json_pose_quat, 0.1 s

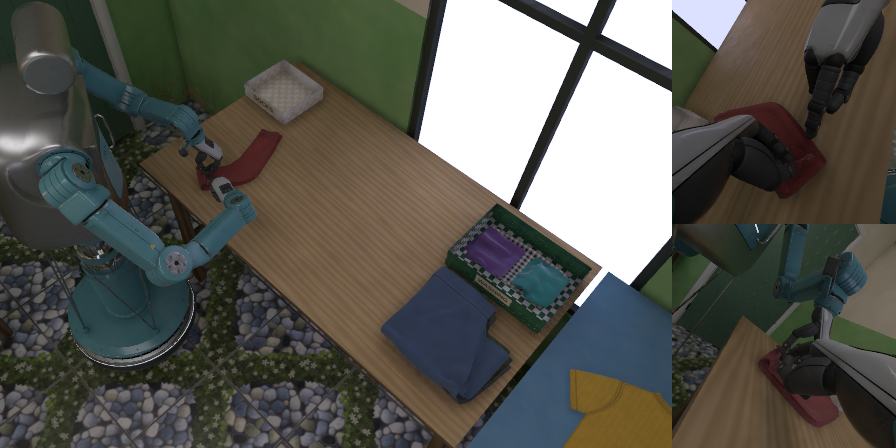R 413 -72 42, -4 40 -91, -10 91 41, 0, tips 33 78 94, 29 110 122, 6 40 64. L 390 41 50, -36 3 -93, -93 8 36, 0, tips 16 -42 122, 20 -55 125, 4 -53 123. Base. Camera 304 -1265 1538, 22 53 -82, 94 -35 3
{"right": {"position": [0.413, -0.072, 0.042], "rotation": [0.009, 0.053, -0.977, -0.207], "gripper": 0.000, "thumb": [0.033, 0.078, 0.094], "index": [0.029, 0.110, 0.122], "middle": [0.006, 0.040, 0.064]}, "left": {"position": [0.390, 0.041, 0.050], "rotation": [0.122, 0.665, -0.724, -0.134], "gripper": 0.000, "thumb": [0.016, -0.042, 0.122], "index": [0.020, -0.055, 0.125], "middle": [0.004, -0.053, 0.123]}, "base": [0.000, 0.000, 0.000]}

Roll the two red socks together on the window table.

{"right": {"position": [0.411, -0.069, 0.038], "rotation": [0.009, 0.054, -0.977, -0.208], "middle": [0.006, 0.040, 0.063]}, "left": {"position": [0.400, 0.041, 0.043], "rotation": [0.125, 0.665, -0.724, -0.137], "thumb": [0.017, -0.056, 0.116], "index": [0.020, -0.044, 0.120], "middle": [0.004, -0.050, 0.122]}}
